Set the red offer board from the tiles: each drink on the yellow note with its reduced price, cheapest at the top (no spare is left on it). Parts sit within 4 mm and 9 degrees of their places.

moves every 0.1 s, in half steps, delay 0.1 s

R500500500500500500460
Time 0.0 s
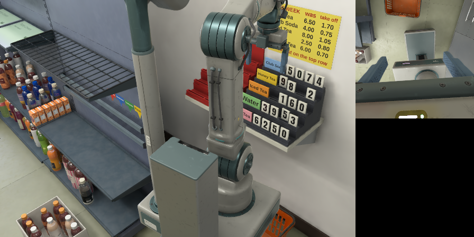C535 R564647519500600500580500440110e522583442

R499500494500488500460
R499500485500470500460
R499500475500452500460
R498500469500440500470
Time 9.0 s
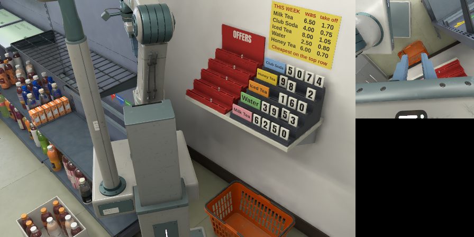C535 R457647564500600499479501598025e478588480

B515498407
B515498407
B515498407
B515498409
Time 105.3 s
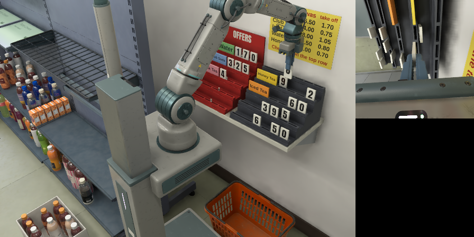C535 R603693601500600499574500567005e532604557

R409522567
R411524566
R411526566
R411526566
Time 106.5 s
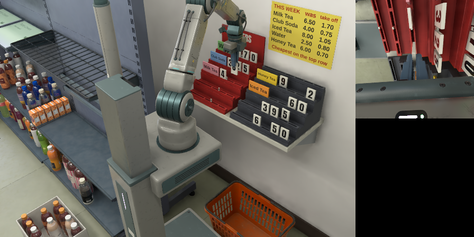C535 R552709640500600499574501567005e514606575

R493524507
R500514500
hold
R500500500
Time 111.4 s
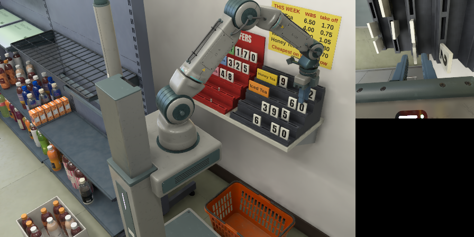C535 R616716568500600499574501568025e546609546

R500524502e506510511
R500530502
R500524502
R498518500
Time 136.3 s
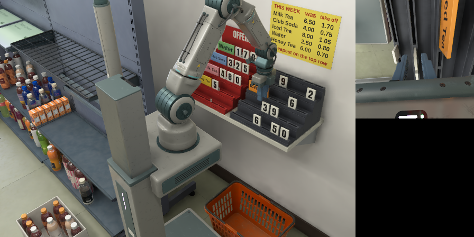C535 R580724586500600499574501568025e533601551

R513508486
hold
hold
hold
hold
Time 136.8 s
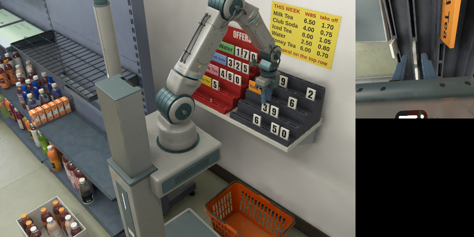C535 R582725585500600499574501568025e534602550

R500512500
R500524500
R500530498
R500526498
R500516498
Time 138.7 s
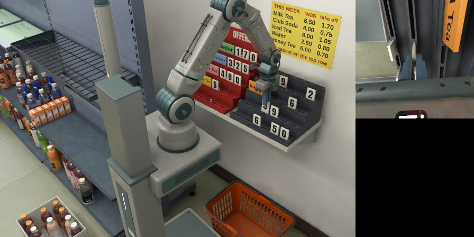C535 R582726585500600499574500568005e534602550

R474430529e450470494
R450442557e447476510
R429466578e454486523
R422490584e467494532
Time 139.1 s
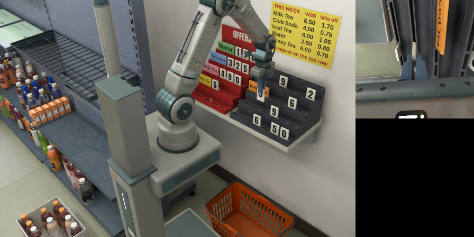C535 R574714594500600499574500568005e525597551

R421506586e474502540
R421510588
R419510588
R419510586
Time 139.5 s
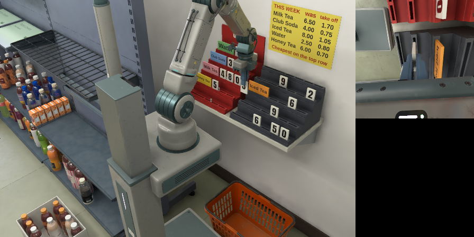C535 R558716612500600499574501568005e519598560

R422512584
R426514581
R438518567
R453522550
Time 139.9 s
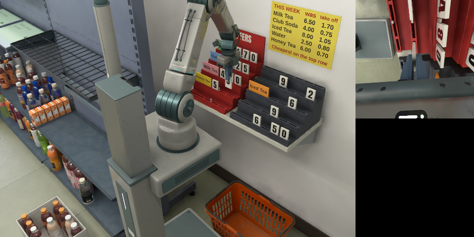C535 R543719628500600499574501568005e515602569

R474524527
R490522510
R500514500
hold
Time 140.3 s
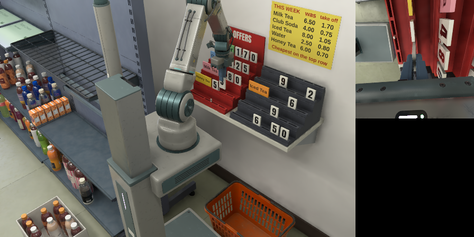C535 R540723632500600499574500568005e515604573

hold
hold
R500510500
R500522500
R500528500
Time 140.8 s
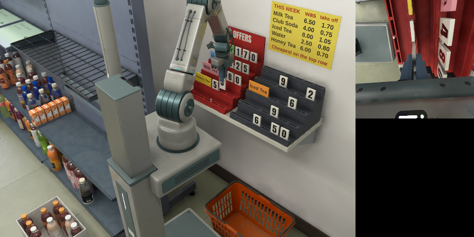C535 R540724631500600499574500568005e516605574

R500526500
R500526498
R500526500
R500518500
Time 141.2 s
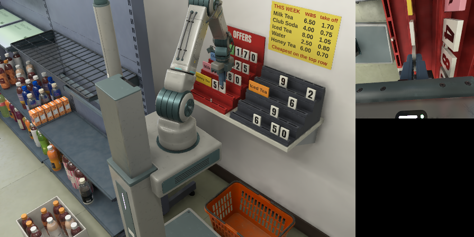C535 R540730631500600499574501568005e517608577

R500506500
hold
hold
R500500500500500500520
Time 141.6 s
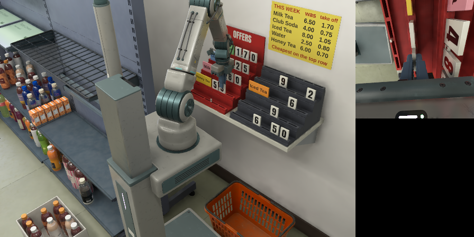C535 R540731631500600499574501568005e517608577

hold
hold
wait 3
R500486500
R503472496
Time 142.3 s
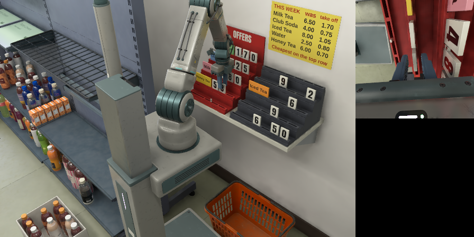C535 R540731631500600499574500568025e517608577

R514458482
R526454462
R544468435
R558486414
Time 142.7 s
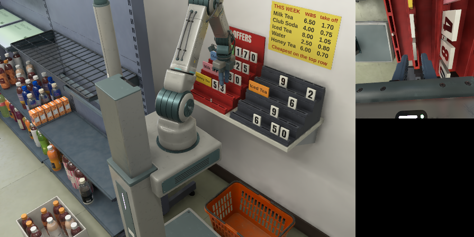C535 R543723627500600499574500568025e517602569

R566504403e521482455
R568510404e523488458
R566514403
R568514404
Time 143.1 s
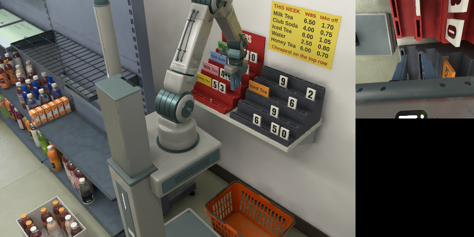C535 R556724608500600499574500568025e522600560

R569514402
R566514403
R566514403
R566514403
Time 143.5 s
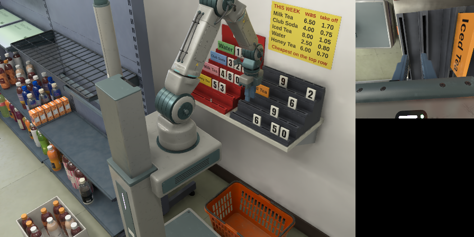C535 R569727588500600499574501568025e530599551

R567516401
R566514403
R566514403
R564514405
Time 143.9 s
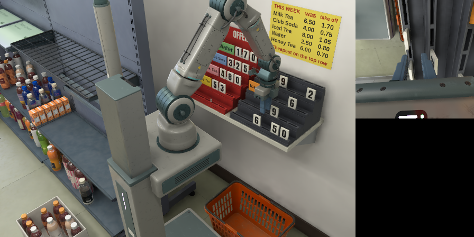C535 R582730568500600499574501568025e538601541

R558516416
R549514430
R534516452e524514484
R521516467
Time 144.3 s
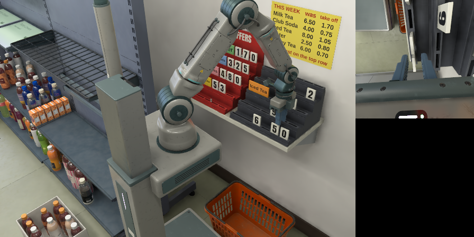C535 R593733552499600499574501568025e544604534

R511510486
hold
hold
R498500500
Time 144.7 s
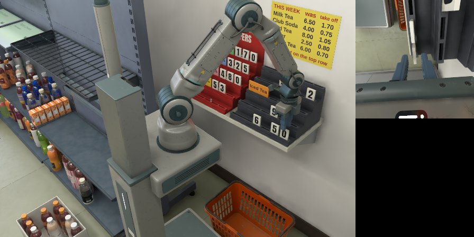C535 R595735549500600499574501568025e546605534

hold
R500506500
R500516500
R500526502
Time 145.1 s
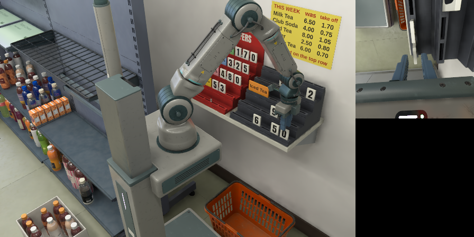C535 R595735549500600499574501568025e546606534

R500528500
R500522500
R500512500
R500506500
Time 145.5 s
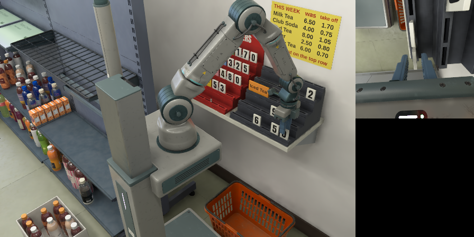C535 R595740549500600499574501568025e549608535

hold
hold
R500500500500500500475
hold
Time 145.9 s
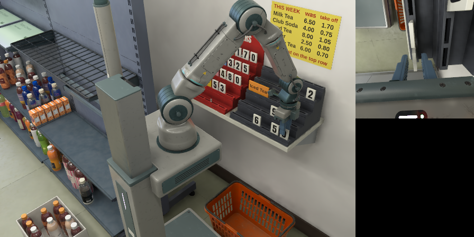C535 R595741549500600499574501568025e549609535

hold
hold
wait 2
R498488500
R498472500
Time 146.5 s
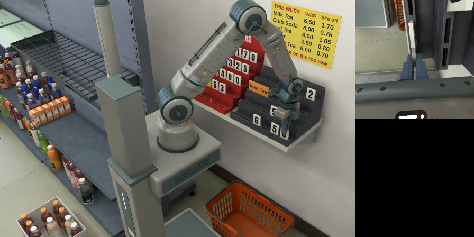C535 R595741549500600499574501568005e549608535

R500448500
R500430502
R496410507
R486402518
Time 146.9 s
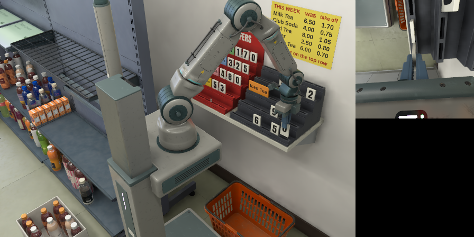C535 R595730549500600499574500568005e541601533

R469422545
R450452574
R441482592
R440494596
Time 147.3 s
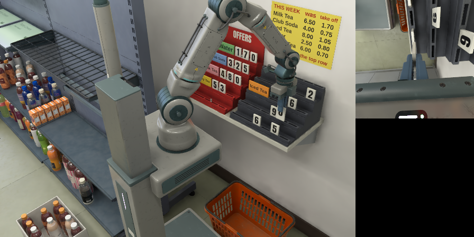C535 R588716560500600499574500568005e530595536

R438502596
R438504596
R435506597
R436504595
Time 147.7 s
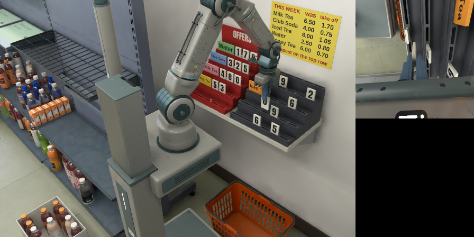C535 R576716579500600499574501568005e526595544

R438504596
R438504596
R438504596
R438504596
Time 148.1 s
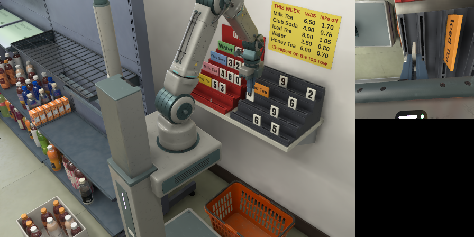C535 R563717599500600499574501568005e523597553

R438506594e479514553
R441508588
R450514574
R465520554
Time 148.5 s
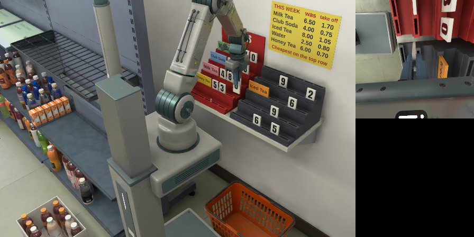C535 R551718617500600499574501568005e519600563

R482524531
R494522511
R500512502
R500504498
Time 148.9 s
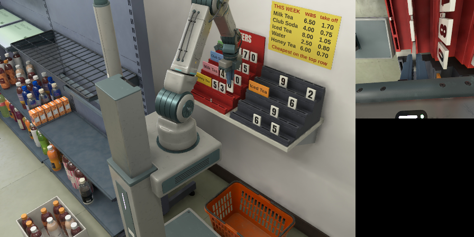C535 R548723623500600499574501568005e520603567

hold
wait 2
R500512500
R500522500
R500528500
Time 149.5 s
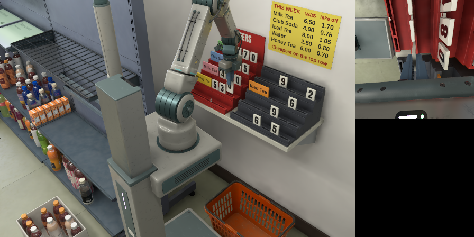C535 R548724623500600499574501568005e521604568

R500526500
R500526498
R500526498
R500516500
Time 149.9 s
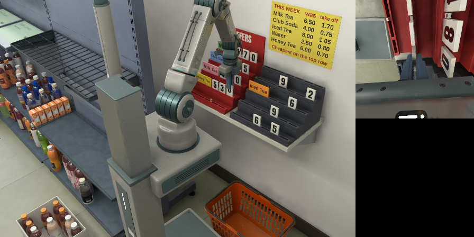C535 R548730623500600499574501568005e522606571

hold
hold
hold
R500500500500500500520
